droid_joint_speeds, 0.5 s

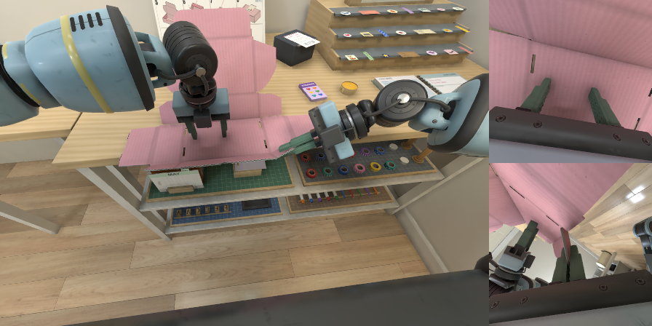R joints 123 61 -96 114 -49 40 -111, 491 -130 841, 6 84 -54, -62 -39 -68, 2. L joints 133 16 -97 85 -92 82 -111, 588 42 818, 17 0 -99, 0 -100 0, 65. Torso joints 270. Base. Camera 228 -8 1162, 59 -7 -80, -11 -99 0

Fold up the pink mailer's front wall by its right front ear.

[-0.09, -0.05, 0.06, -0.19, 0.36, 0.13, 0.31, 0.99, 0.00, 0.00, 0.00, 0.00, 0.00, 0.00, 0.00, 0.41, 0.001, 0.000, 0.000, 0.000]
